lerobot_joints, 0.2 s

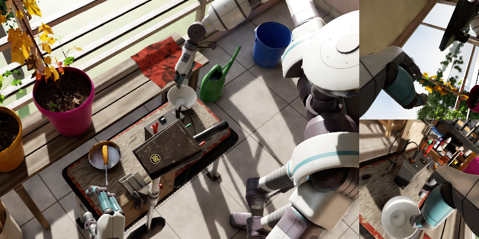R joints 61 88 -79 104 -58 34 106, 475 -488 190, 0 0 -100, 49 87 0, 35, tips 21 20 153, 21 96 155, 9 54 92. L joints 54 40 12 95 120 -80 -77, 683 359 707, 59 -68 -44, 25 68 -69, 44, tips 22 -26 153, 30 -90 155, 6 -90 154. Torso joints 514. Camera 500 687 1633, -1 -55 -84, -100 -7 6
{"right_j1.pos": 61.2, "right_j2.pos": 87.7, "right_j3.pos": -79.3, "right_j4.pos": 104.0, "right_j5.pos": -57.6, "right_j6.pos": 34.2, "right_j7.pos": 106.1, "right_grip.pos": 29, "right_thumb_x.pos": 21.1, "right_thumb_y.pos": 19.6, "right_thumb_z.pos": 153.2, "right_index_x.pos": 21.4, "right_index_y.pos": 95.6, "right_index_z.pos": 154.6, "right_middle_x.pos": 8.9, "right_middle_y.pos": 54.2, "right_middle_z.pos": 92.5, "left_j1.pos": 54.1, "left_j2.pos": 40.5, "left_j3.pos": 11.7, "left_j4.pos": 95.3, "left_j5.pos": 120.4, "left_j6.pos": -80.3, "left_j7.pos": -77.3, "left_grip.pos": 37, "left_thumb_x.pos": 21.6, "left_thumb_y.pos": -26.1, "left_thumb_z.pos": 153.0, "left_index_x.pos": 29.6, "left_index_y.pos": -89.9, "left_index_z.pos": 154.7, "left_middle_x.pos": 5.7, "left_middle_y.pos": -90.2, "left_middle_z.pos": 154.4, "t1.pos": 513.6}

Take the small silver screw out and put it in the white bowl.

{"right_j1.pos": 61.5, "right_j2.pos": 88.2, "right_j3.pos": -78.8, "right_j4.pos": 104.4, "right_j5.pos": -57.5, "right_j6.pos": 35.1, "right_j7.pos": 106.6, "right_grip.pos": 29, "right_thumb_x.pos": 21.1, "right_thumb_y.pos": 19.5, "right_thumb_z.pos": 153.3, "right_index_x.pos": 21.3, "right_index_y.pos": 95.8, "right_index_z.pos": 154.6, "right_middle_x.pos": 8.9, "right_middle_y.pos": 54.2, "right_middle_z.pos": 92.6, "left_j1.pos": 54.1, "left_j2.pos": 40.5, "left_j3.pos": 11.7, "left_j4.pos": 95.3, "left_j5.pos": 120.3, "left_j6.pos": -80.3, "left_j7.pos": -77.2, "left_grip.pos": 37, "left_thumb_x.pos": 21.7, "left_thumb_y.pos": -25.9, "left_thumb_z.pos": 153.1, "left_index_x.pos": 29.6, "left_index_y.pos": -90.1, "left_index_z.pos": 154.7, "left_middle_x.pos": 5.7, "left_middle_y.pos": -90.2, "left_middle_z.pos": 154.3, "t1.pos": 513.5}
